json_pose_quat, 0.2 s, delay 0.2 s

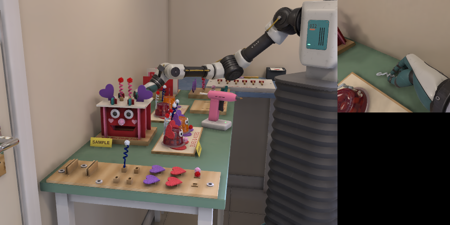R 541 -531 15, 32 39 -86, 79 -61 2, 1, tips 17 35 126, 16 58 127, 6 43 75, -10 40 66, -21 39 59. Base. Camera 1346 811 434, -56 -79 -27, -81 58 0
{"arm": {"position": [0.541, -0.531, 0.015], "rotation": [0.109, -0.865, -0.427, -0.241], "gripper": 0.001, "thumb": [0.017, 0.035, 0.126], "index": [0.016, 0.058, 0.127], "middle": [0.006, 0.043, 0.075], "ring": [-0.010, 0.040, 0.066], "little": [-0.021, 0.039, 0.059]}, "base": [0.000, 0.000, 0.000]}

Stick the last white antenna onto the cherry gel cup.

{"arm": {"position": [0.544, -0.526, 0.046], "rotation": [0.083, -0.862, -0.445, -0.226], "gripper": 0.000, "thumb": [0.016, 0.048, 0.120], "index": [0.018, 0.045, 0.121], "middle": [0.006, 0.044, 0.071], "ring": [-0.010, 0.040, 0.062], "little": [-0.021, 0.039, 0.056]}}
